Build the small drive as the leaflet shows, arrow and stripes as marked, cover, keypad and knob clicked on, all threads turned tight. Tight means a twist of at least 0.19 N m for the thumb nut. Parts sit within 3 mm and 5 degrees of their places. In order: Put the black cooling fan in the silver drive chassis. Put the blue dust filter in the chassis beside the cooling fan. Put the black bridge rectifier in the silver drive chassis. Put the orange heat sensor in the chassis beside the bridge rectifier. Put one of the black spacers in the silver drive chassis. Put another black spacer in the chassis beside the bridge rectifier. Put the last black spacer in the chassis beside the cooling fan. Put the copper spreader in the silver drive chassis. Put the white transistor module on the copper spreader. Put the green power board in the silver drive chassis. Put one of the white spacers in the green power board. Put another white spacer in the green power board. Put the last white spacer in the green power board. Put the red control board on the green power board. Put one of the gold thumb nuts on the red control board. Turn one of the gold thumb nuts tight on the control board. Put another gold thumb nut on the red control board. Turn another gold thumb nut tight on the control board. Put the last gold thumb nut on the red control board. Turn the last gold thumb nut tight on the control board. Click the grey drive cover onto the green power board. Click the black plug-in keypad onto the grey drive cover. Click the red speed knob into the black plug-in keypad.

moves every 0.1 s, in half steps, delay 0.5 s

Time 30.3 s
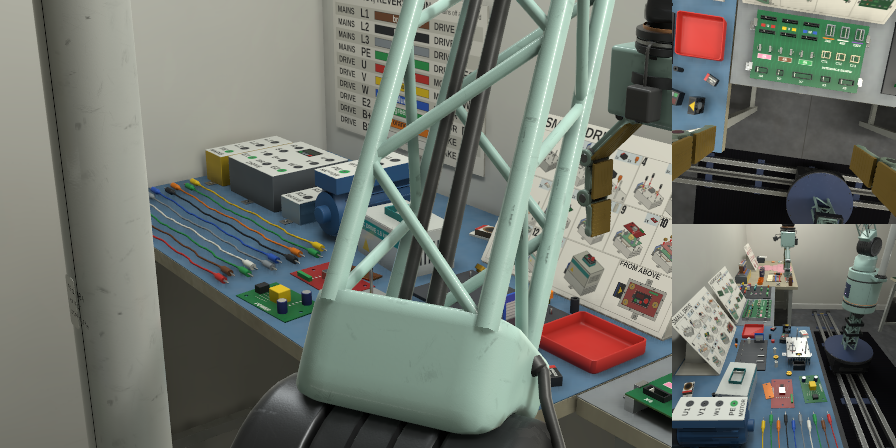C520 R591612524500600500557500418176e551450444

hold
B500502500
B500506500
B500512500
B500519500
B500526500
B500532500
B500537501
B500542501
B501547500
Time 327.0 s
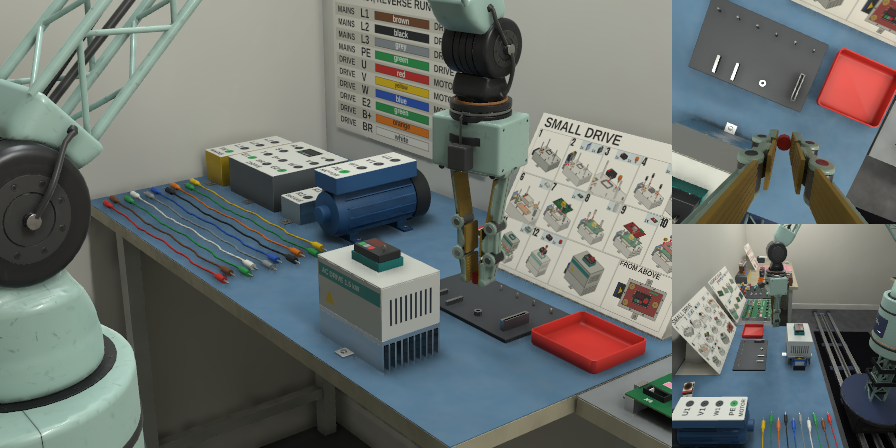C520 R547645612501600501576500435019e496461565

R447518505
R467522501
R484516500
hold
hold
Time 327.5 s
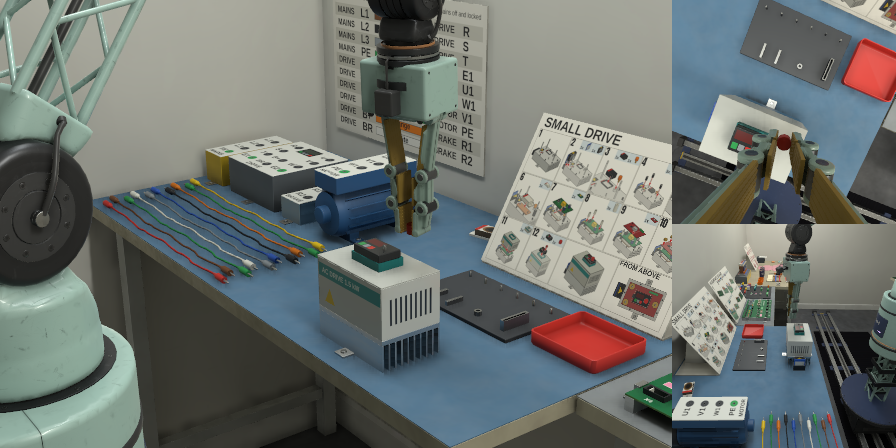C520 R523630613502600500576498435019e478448562

hold
R500502500
R501506502
R500510503
R498510501
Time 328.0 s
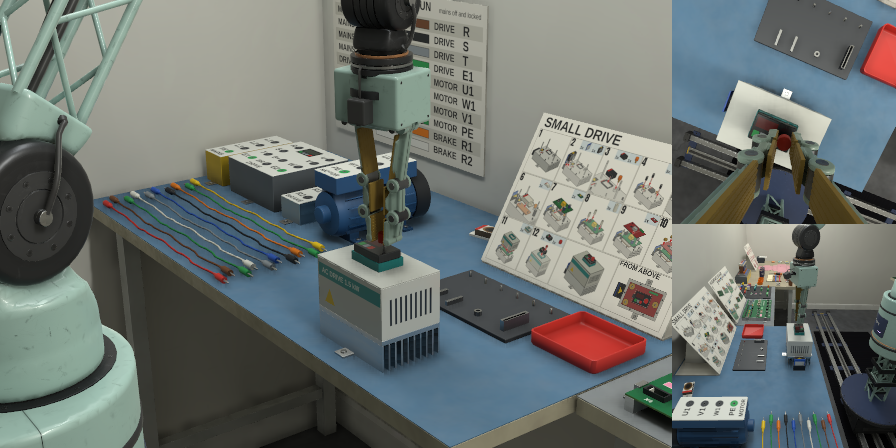C520 R515633613500600500576500435019e476449564

R499510498
R500510500
hold
R500502500
hold
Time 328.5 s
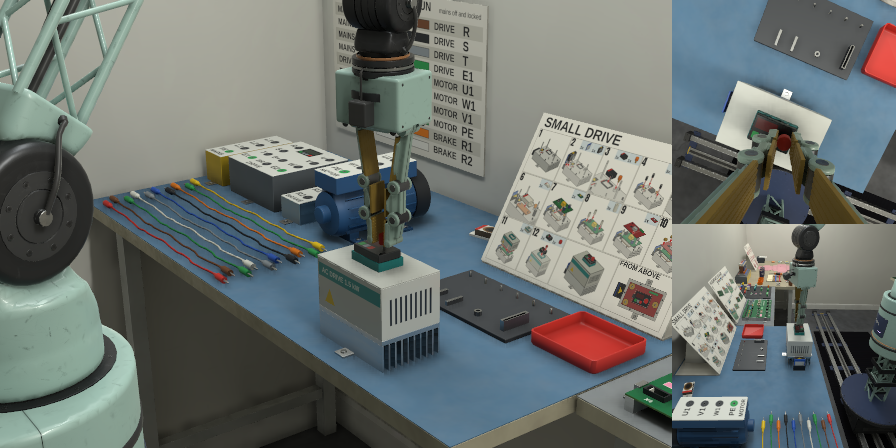C520 R515635613500600500576500435019e477450565

hold
R500506500
R500512500
R500518500
R500524500
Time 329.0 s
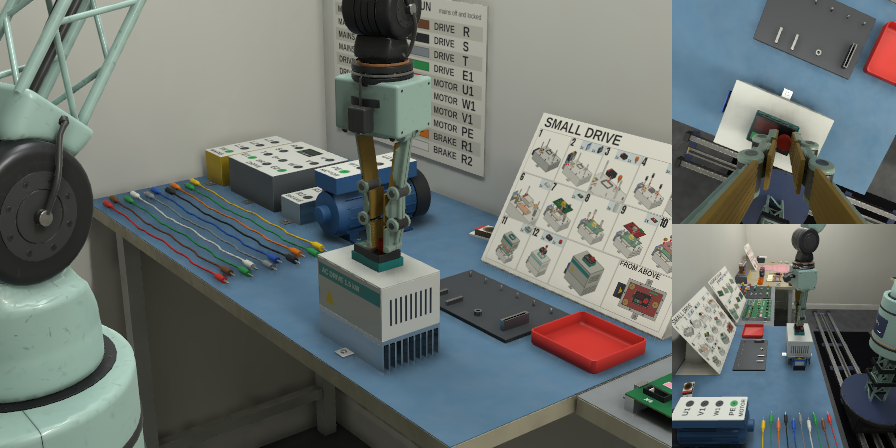C520 R515636613500600500576500435019e477451566

hold
hold
hold
R501510502
R501500502
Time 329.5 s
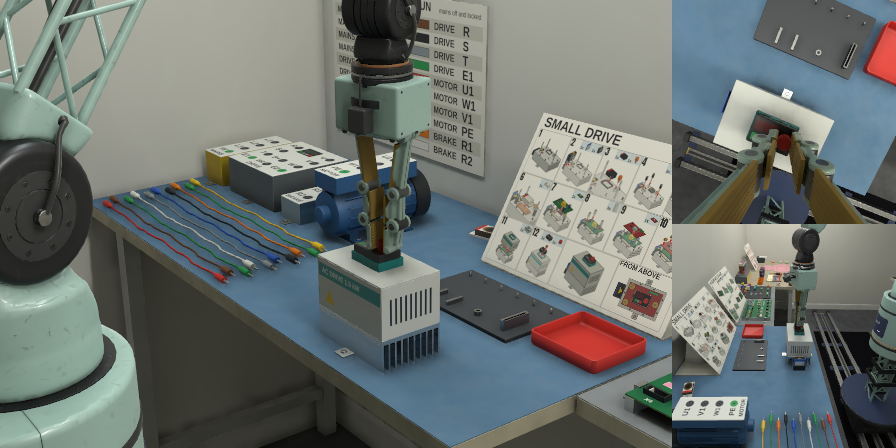C520 R515637613500600500576500435019e478451566

R501498502
R501496502
hold
hold
R501496502500500500510
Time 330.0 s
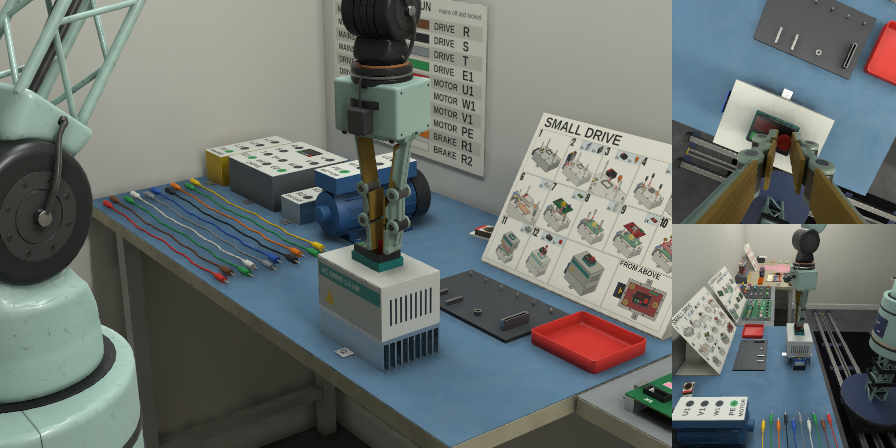C520 R515637613500600500576500435019e478451566

R501496502500500500509
hold
hold
R500488500
R499464498
R496436495500500500522
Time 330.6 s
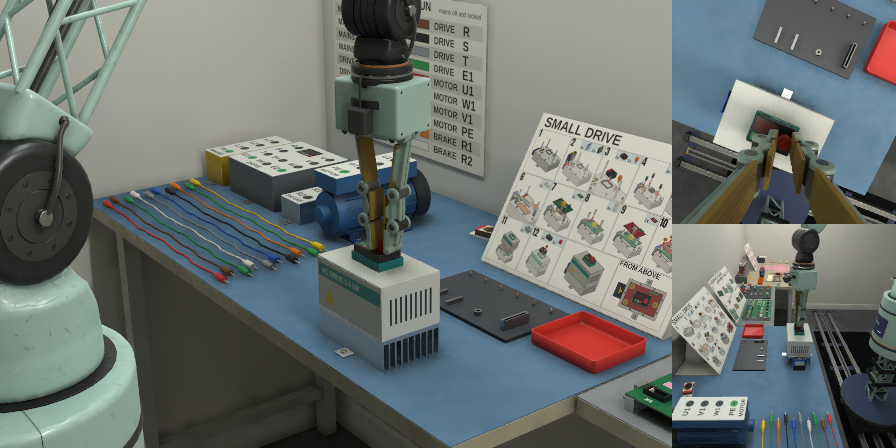C520 R515637613500600500576500435024e478451566

R492414491
R487412485
R481426477
R478442474
R477446472
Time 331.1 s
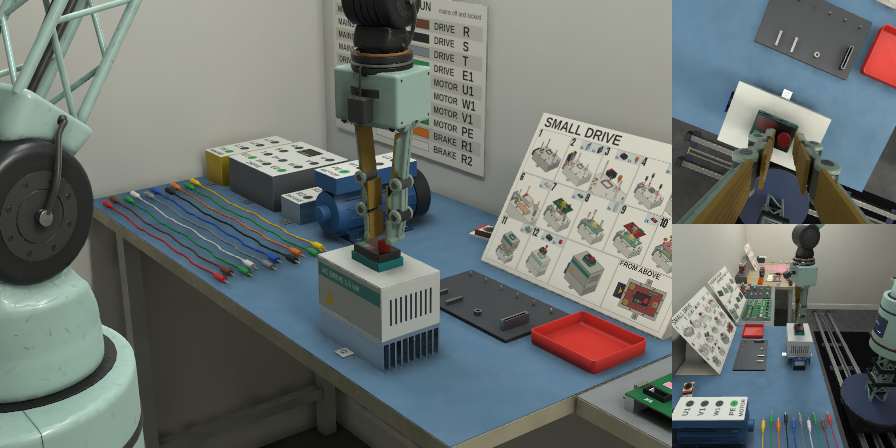C520 R515631613500600500576500435028e476449564

R485456479
R494480489
hold
hold
hold
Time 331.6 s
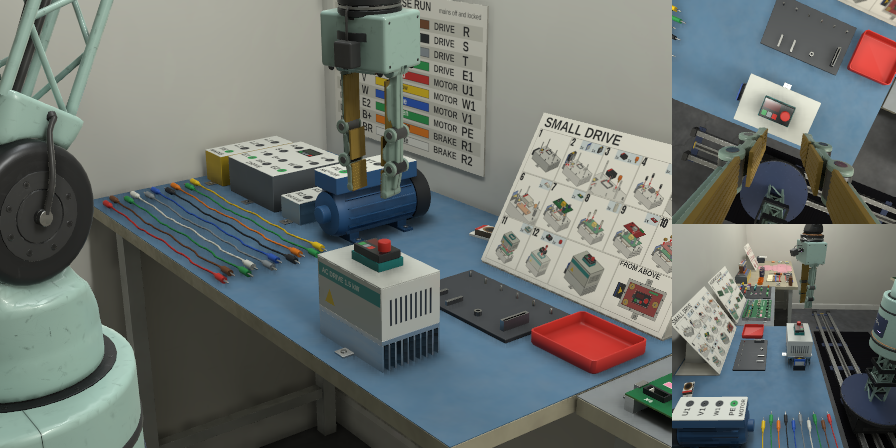C520 R511611608501600501576500435050e464437549

hold
hold
hold
hold
hold
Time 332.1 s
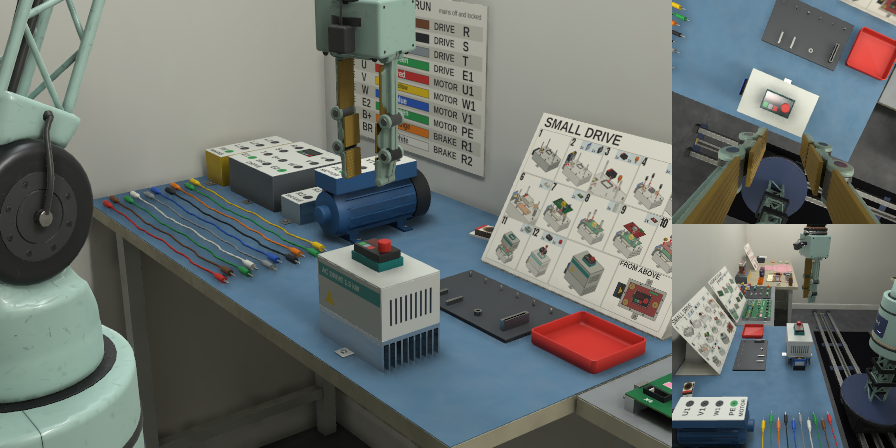C520 R509607605500600500576500435050e460433545

hold
hold
hold
hold
hold
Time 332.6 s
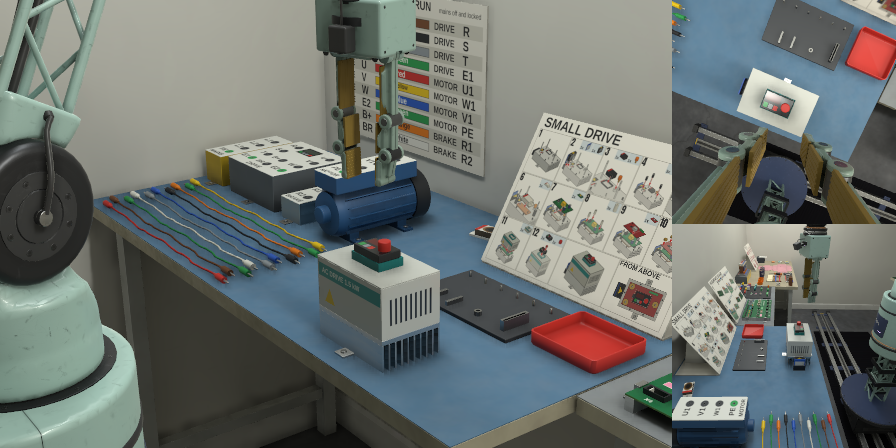C520 R509607606500600500576500435050e460434545

hold
hold
hold
hold
hold
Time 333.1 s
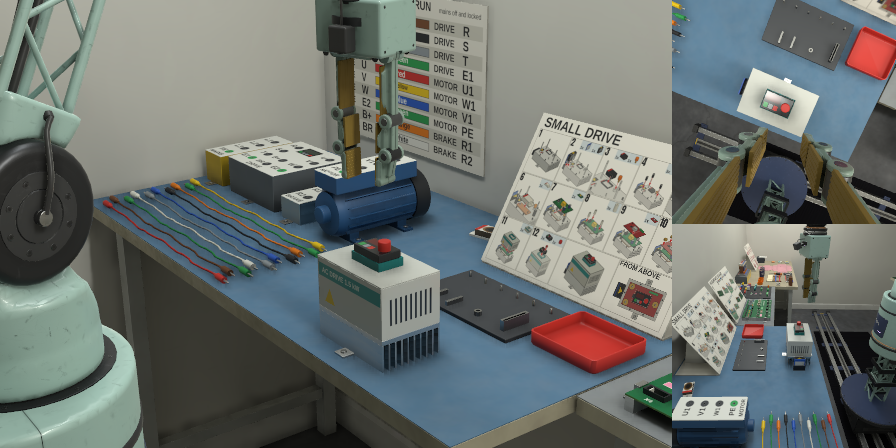C520 R509607606500600500576500435050e460434545

done
